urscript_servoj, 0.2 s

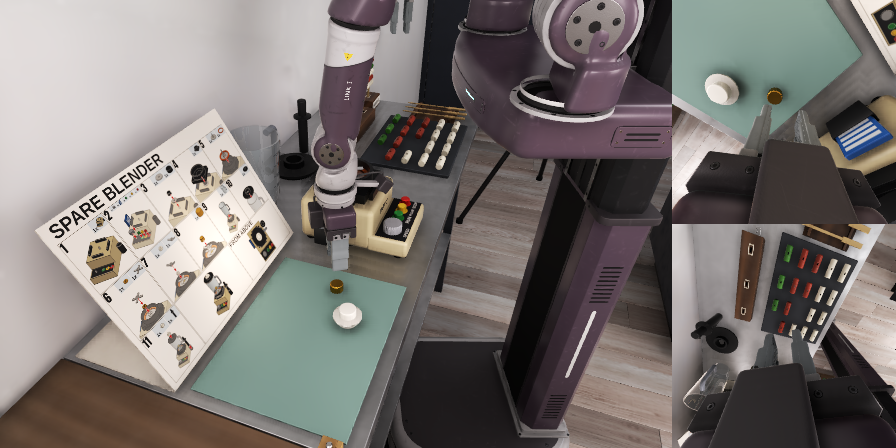R joints 62 16 17 118 0 29 21, 212 -473 313, 0 0 -100, -99 -12 0, 22. L joints -9 31 72 68 3 10 18, 361 137 71, -1 -1 -100, 21 -98 0, 34. Torso joints 827. Base. Camera 348 817 632, 2 -81 -58, -100 -2 -1
servoj([1.0826, 0.2783, 0.2952, 2.0644, 0.0026, 0.4983, 0.3627]) # right
rq_move(194) # right
servoj([-0.1620, 0.5476, 1.2515, 1.1799, 0.0568, 0.1751, 0.3204]) # left
rq_move(164) # left
set_torso([0.827])
set_base([0.000, 0.000, 0.0000])

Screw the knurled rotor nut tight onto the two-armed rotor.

servoj([1.0826, 0.2788, 0.2954, 2.0640, 0.0011, 0.4981, 0.3641]) # right
servoj([-0.1200, 0.6150, 1.2455, 1.1433, -0.0004, 0.1435, 0.4745]) # left
set_base([0.000, 0.000, 0.0003])
